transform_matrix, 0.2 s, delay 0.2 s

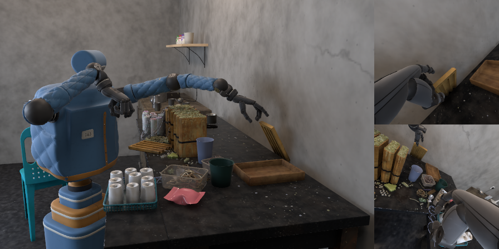R 440 -100 1082, 0 0 -100, 96 26 0, 7, tips 17 30 108, 25 62 109, 6 44 75, -13 41 67. L 821 381 1033, 29 -1 -96, -86 -45 -26, 41, tips 24 -42 123, 31 -123 114, 6 -75 125, -15 -73 121. Camera 1404 -1068 1360, -54 81 -22, 84 55 0
right matrix: -0.265 0.964 0.002 0.440 0.964 0.265 0.003 -0.100 0.002 0.002 -1.000 1.082; gripper: 0.007; thumb: 0.017 0.030 0.108; index: 0.025 0.062 0.109; middle: 0.006 0.044 0.075; ring: -0.013 0.041 0.067
left matrix: 0.423 -0.857 0.294 0.821 -0.895 -0.446 -0.015 0.381 0.144 -0.257 -0.956 1.033; gripper: 0.041; thumb: 0.024 -0.042 0.123; index: 0.031 -0.123 0.114; middle: 0.006 -0.075 0.125; ring: -0.015 -0.073 0.121

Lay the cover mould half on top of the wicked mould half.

right matrix: -0.265 0.964 0.002 0.440 0.964 0.265 0.003 -0.100 0.002 0.003 -1.000 1.082; gripper: 0.006; thumb: 0.017 0.031 0.108; index: 0.025 0.063 0.109
left matrix: 0.487 -0.772 0.407 0.835 -0.851 -0.525 0.022 0.389 0.197 -0.357 -0.913 1.037; gripper: 0.058; thumb: 0.017 -0.010 0.124; index: 0.027 -0.084 0.125; middle: 0.006 -0.084 0.125; ring: -0.016 -0.084 0.121
